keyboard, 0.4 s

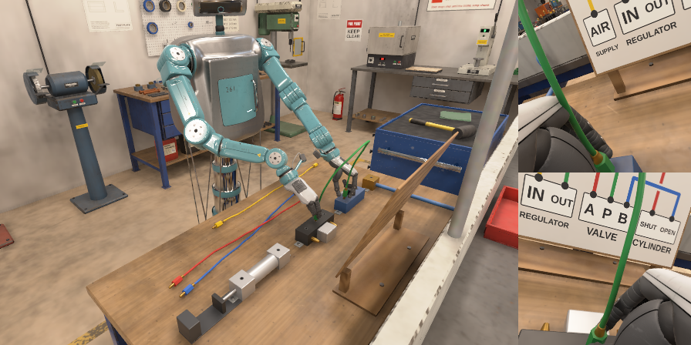R 174 578 873, 38 92 11, 37 -4 -93, 2, tips 14 35 124, 16 59 126, 7 45 62. L 300 582 1009, -8 97 -25, -96 0 29, 11, tips 15 -29 124, 15 -67 126, 6 -43 74. Base. Camera 653, -1 44 90, 100 2 0

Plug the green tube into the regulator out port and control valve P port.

R> a1 x2 index 1 -1 -1 L> d3 r2 w3 k2 e9 j1 x1 index 1 1 0
